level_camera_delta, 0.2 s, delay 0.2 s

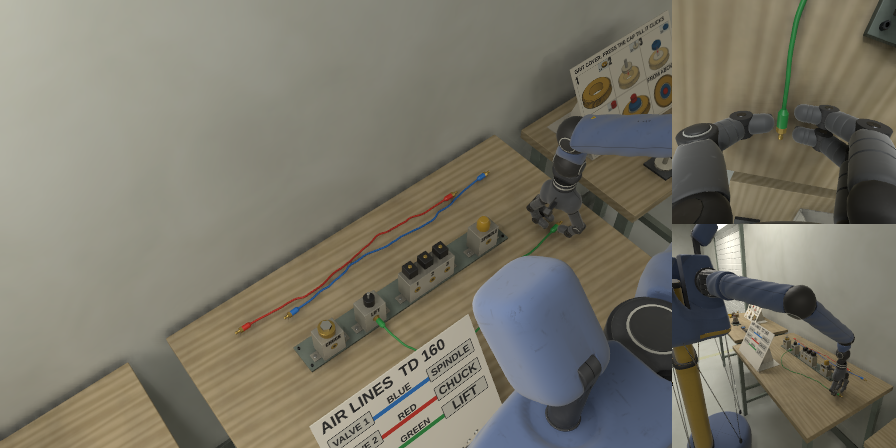R 458 1656 1255, 0 100 0, -74 0 67, 22, tips 0 -23 158, 15 21 160, -15 22 160. Base. Camera 1675, -7 78 62, 100 9 0

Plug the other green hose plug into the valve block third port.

R500511500500500500499t500500500i500501500m500501500 B500500500
